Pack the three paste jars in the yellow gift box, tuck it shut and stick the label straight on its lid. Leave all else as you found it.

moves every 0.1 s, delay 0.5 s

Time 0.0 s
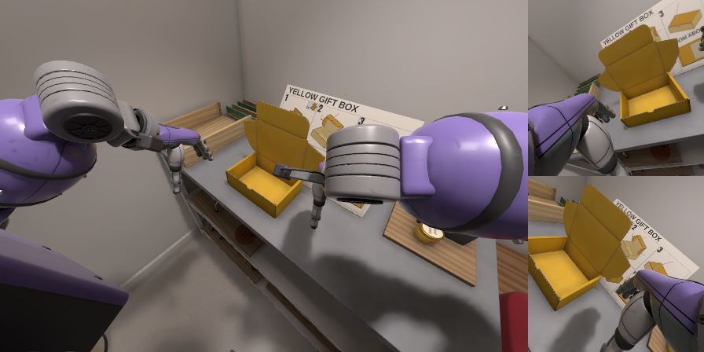C544 R530583313500600500535500593096t515488623i521606624m504606625r487607622e595533270 L458574328500600500465500407096t515512623i521394624m504394625r487393622e388561279 E521545

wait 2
Ri501500500r500489501
Ri502500500m501500500r500458494
Rm502500500r502437467
Rm502500500r503451448
Ri501500500r502480459
Rr501497481
Rr500499493
Rr500500495
hold
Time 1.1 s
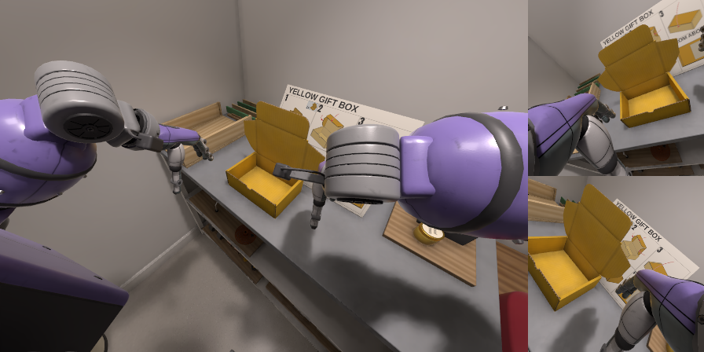C544 R530583313500600500536500593096t515488623i523606624m506606625r489542589e595533270 L458574328500600500465500407096t515512623i521394624m504394625r487393622e388561279 E521545

Li501500500r500511501
Li502500500m501500500r500542494
Li502500500m502500500r502563467
Lr503549448
Lr502521457
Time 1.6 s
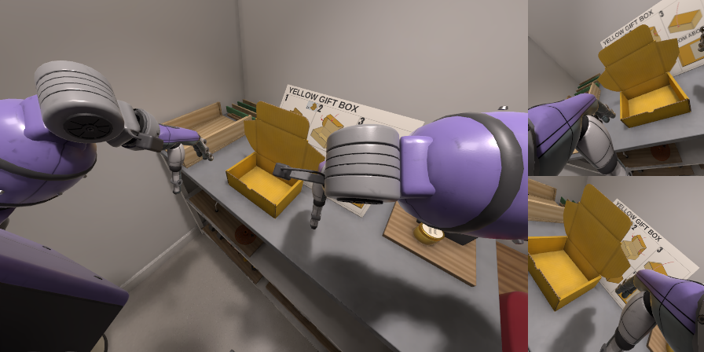C544 R530583313500600500536500593096t515488623i524605624m506606625r490540567e595533270 L458574328500600500465500407096t515512623i521394624m504394625r487393622e388561279 E521545

Lr501502478
Lr500499492
hold
R500504500e500515501 L500504501r500500499e495493498
R500512500499500500500e500541503 L500513501498500500500e492493498
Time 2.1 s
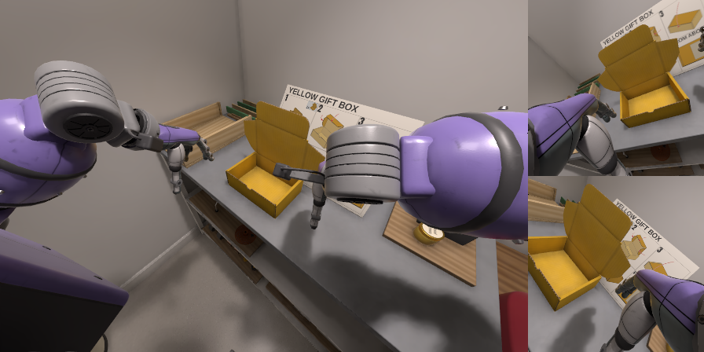C544 R530583313500600500536500593096t515488623i524605624m506606625r490540567e595533270 L458574328500600500465500407096t515512623i523394624m506394625r490460574e388561279 E521545

R500522499e498564504 L500528501496500501500e495507500
R500527500e495571504 L500539500496500502500e499522501
R499528500e492570502 L500543500496500502500e501528500
R499521500e492555502 L500534500496500501500e501524501
R500518500e493543502 L499528499497500501500e501521501
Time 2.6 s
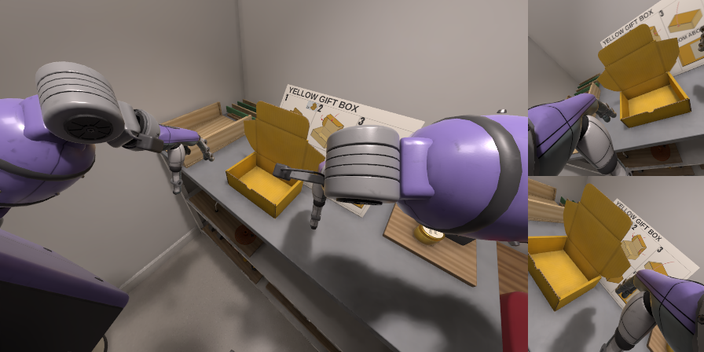C544 R530584312500600500535500594096t515488623i524605624m506606625r490540567e595534270 L458575328500600500464500407096t515512623i523394624m506394625r490460566e387560279 E521545

R500517500e497531504 L499526499497500501500e500520502
R500513500501500500500e499520506 L500521499e500518504
Le501509504
L500502500
R500499501
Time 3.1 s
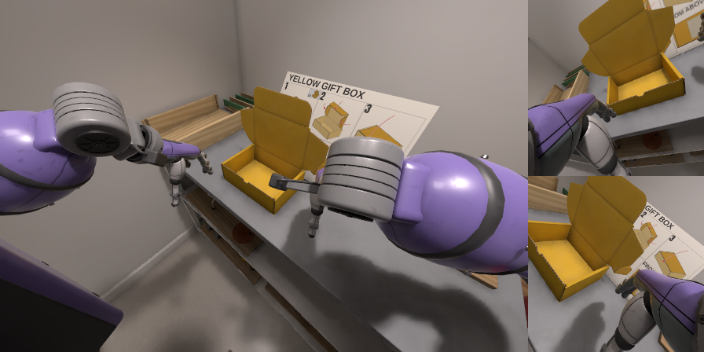C544 R528585308500600499535501594096t515488623i524605624m506606625r490540567e590558267 L457582323497600492464491407096t515512623i523394624m506394625r490460566e385558275 E521545

hold
hold
E498500
E482497
E452491
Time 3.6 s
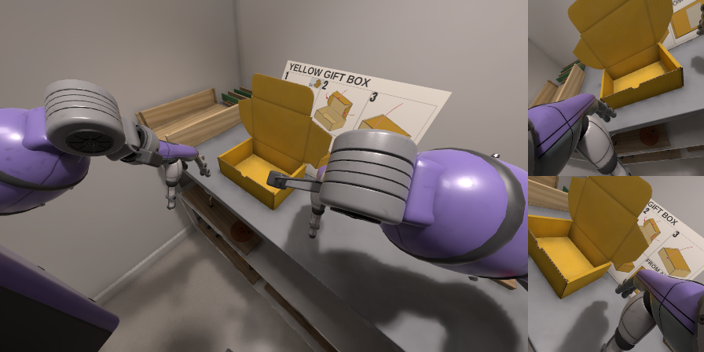C544 R528581307500600500535500594096t515488623i524605624m506606625r490540567e589557268 L456581322496599491465490407096t515512623i523394624m506394625r490460566e384557274 E521545

E418484
E392480
E385479
E397481
E426486
hold
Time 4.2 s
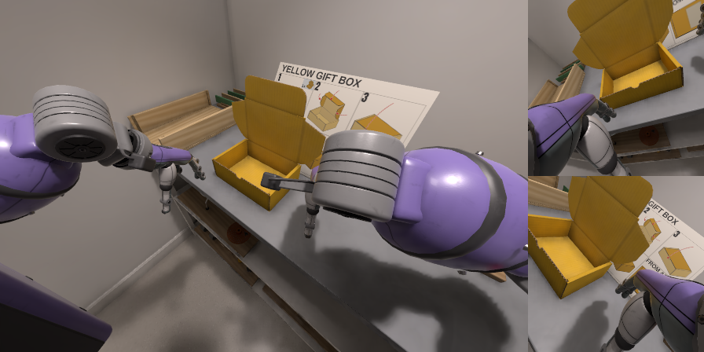C544 R523582309500600500530500595096t515488623i524605624m506606625r490540567e587557273 L451582319497599490470490405096t515512623i523394624m506394625r490460566e382557267 E518544

hold
hold
hold
hold
hold
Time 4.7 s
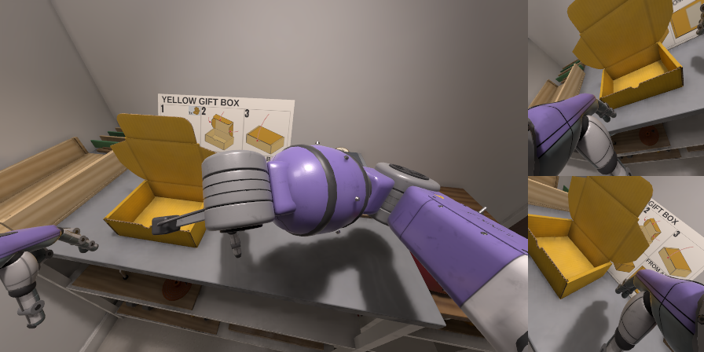C538 R479584309500600500475500597096t515488623i524605624m506606625r490540567e552559312 L412584279503599490525490404096t515512623i523394624m506394625r490460566e382559198 E486538

R502499501
R513496505501499500500e518487503
R526493509501498500500e537473504
R536490514501497500500e554463501
R543488516501496501500e562466492
R546486517501496501500e566477483
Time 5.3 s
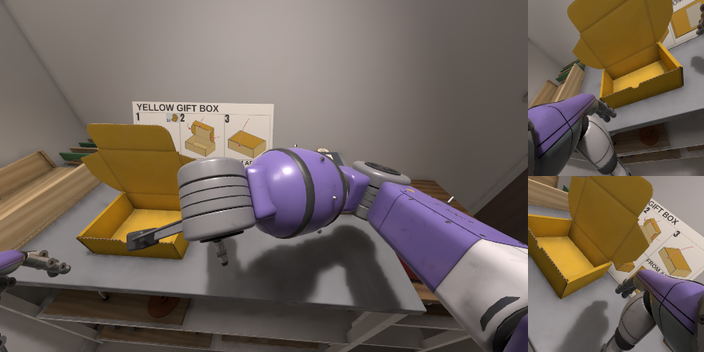C537 R477584308500600500471500596096t515488623i524605624m506606625r490540567e549559314 L411584276503599490528490405096t515512623i523394624m506394625r490460566e383559194 E483538

R547486518501495501500e564487475
R547487518501495500500
R547488517501496500500
R546486518501496501500
R547486519501496501500
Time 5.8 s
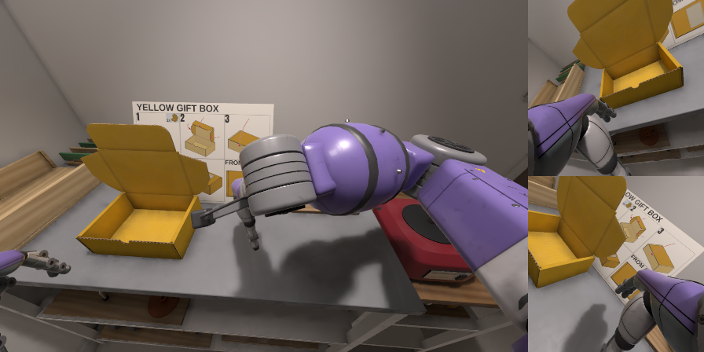C537 R493579314499600502467498594096t515488623i524605624m506606625r490540567e569546314 L411584276503599490528490405096t515512623i523394624m506394625r490460566e383559194 E483538

R547487518502496500500
R547487518502496500500 L500500500
R548487518501496500500
R547487518501496501500
R546487518502496501500
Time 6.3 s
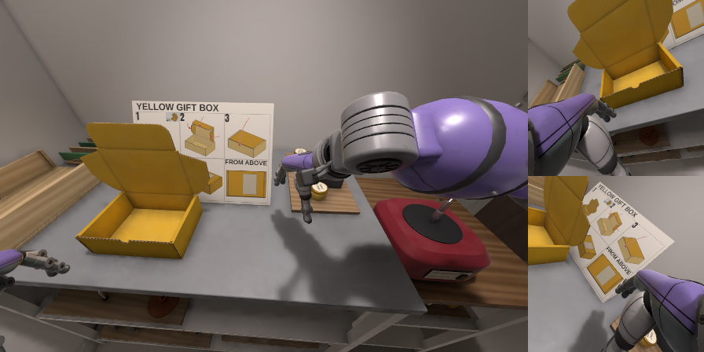C537 R518572324498600504459495591096t515488623i524605624m506606625r490540567e601540297 L411583276503599490528490405096t515512623i523394624m506394625r490460566e383559194 E483538

R545487518502496501500
R540489515501496500500
R532491512501497500500
R519495508
R507498503
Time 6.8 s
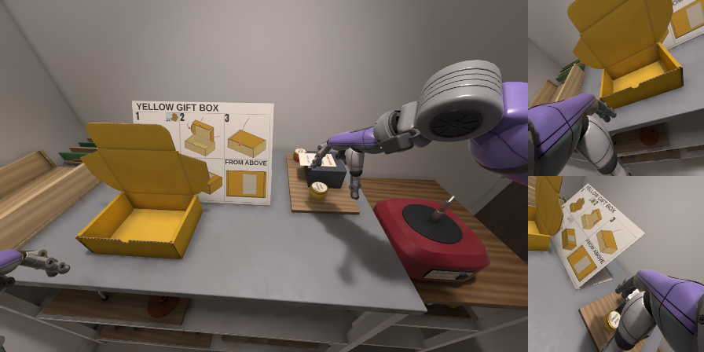C537 R542565333496600506452493588096t515488623i524605624m506606625r490540567e618535274 L411583276503599490528490405096t515512623i523394624m506394625r490460566e383559194 E483538

hold
hold
B500500501
B498498508
B494494520
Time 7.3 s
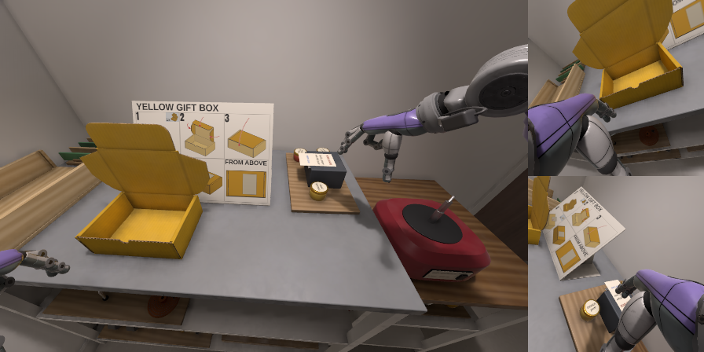C537 R558560339495600508448490585096t515488623i524605624m506606625r490540567e623532262 L411583276503599490528490405096t515512623i523394624m506394625r490460566e383559194 E483538

B489489536
B484485550
B481481561
B479479569
B479477574
B479477575
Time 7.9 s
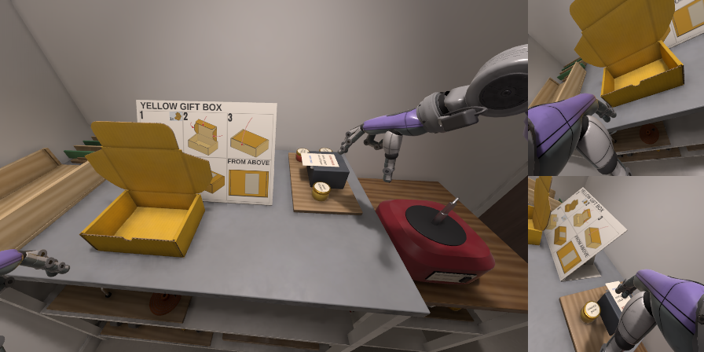C537 R558560339495600508448491585096t515488623i524605624m506606625r490540567e623532262 L411584276503599490528489405096t515512623i523394624m506394625r490460566e383559194 E483538

B479477574
B480480567
B483482558
B486486548
B490490535
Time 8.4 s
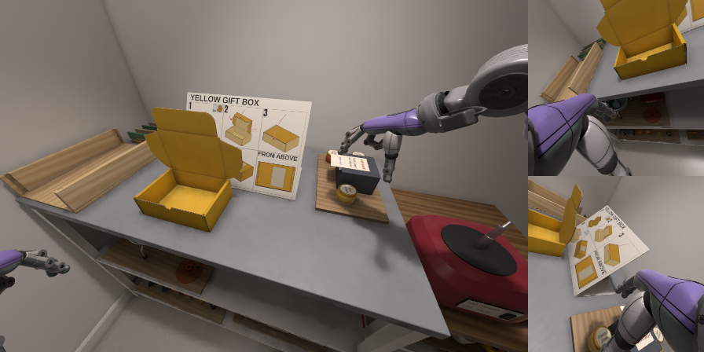C537 R558560339495600508448491585096t515488623i524605624m506606625r490540567e623532262 L411583276503599490528490405096t515512623i523394624m506394625r490460566e383559194 E483538

B494494521
hold
hold
hold
hold
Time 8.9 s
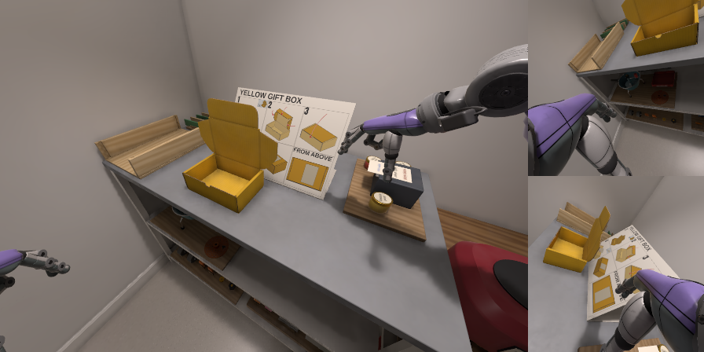C537 R558560339495600508448491585096t515488623i524605624m506606625r490540567e622532263 L411583276503599490528490405096t515512623i523394624m506394625r490460566e383559195 E483538

hold
hold
hold
R509500505t500502501i500495501m500498500
R520500511t500507501i500489501m500492500
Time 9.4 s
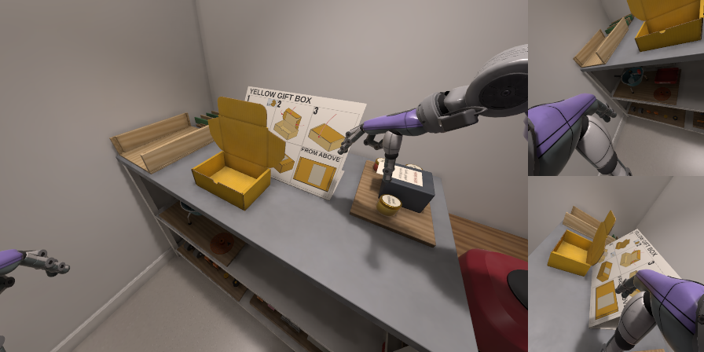C537 R558560339495600508448491585096t515488623i524605624m506606625r490540567e623532262 L411583276503599490528490405096t515512623i523394624m506394625r490460566e383559194 E483538

R531500516t500511501i500486501m500488500
R539501521500501500500t500512501i500495500m500488500
R543502523500502501500t500505500i500496500m500495500
R545503524500504501500t500502500i500501500m501500500
R547504525500506501500t500507500i500496500m500497500r500500499
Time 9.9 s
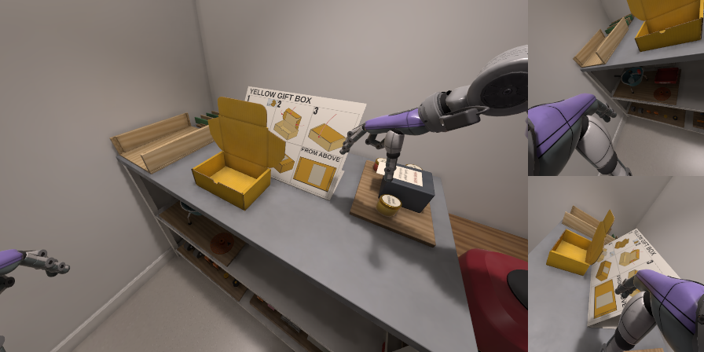C537 R560560341495600508448491585096t515489623i524602625m506605625r490540567e623532262 L411583276503599490528490405096t515512623i523394624m506394625r490460566e383559194 E483538

R546505525500507501500t500502500i500499500m500498500
R547507525500509502500t500506500i500497500m500496500
R545509524501511502500t500499500i500501500m500499500
R546510524501513502500
R545511524500515503500i500501500
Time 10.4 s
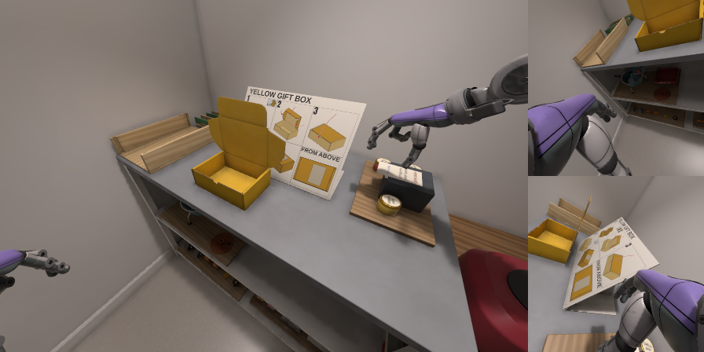C537 R581561352494600508451490587077t515501624i524592626m507593625r490540566e623532261 L411583276503599490528490405096t515512623i523394624m506394625r490460566e383559194 E483538

R544512524500517503500
R543513524500518503500t500499500
R538512521500517503500
R534511518500516503500
R528510515501513503500
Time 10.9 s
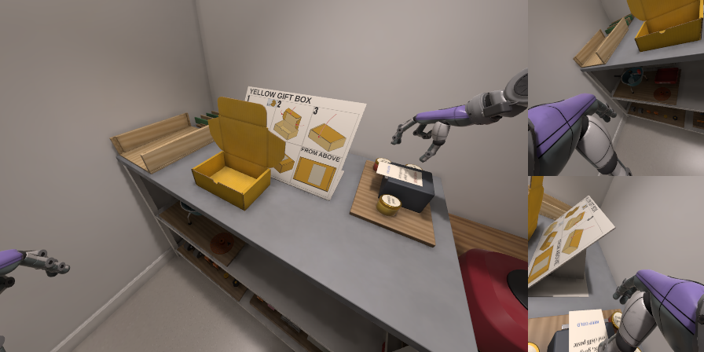C537 R605565365491599509469489594071t515504625i524590626m506590625r490540566e622533265 L411583276503599490528490405096t515512623i523394624m506394625r490460566e383559194 E483538

R521507512501510502500
R511504507500506501500
hold
hold
hold
